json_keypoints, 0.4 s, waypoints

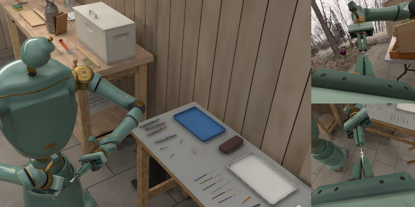R 589 -73 241, -23 64 -74, 85 50 18, 9. L 551 -5 226, 49 -86 9, -72 -47 -51, 4. Camera 1563 -346 1291, -67 47 -57, 56 83 2
{"right": {"points": [615.5, -149.8, 329.1, 576.1, -80.8, 238.0, 600.9, -66.0, 243.2]}, "left": {"points": [491.5, 98.7, 215.7, 542.2, -10.6, 220.2, 559.4, 0.5, 232.3]}}

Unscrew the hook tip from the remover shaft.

{"right": {"points": [615.5, -149.6, 329.2, 579.8, -78.2, 239.1, 596.7, -68.1, 242.6]}, "left": {"points": [491.3, 98.5, 215.4, 528.9, -19.2, 210.7, 572.2, 8.6, 241.1]}}
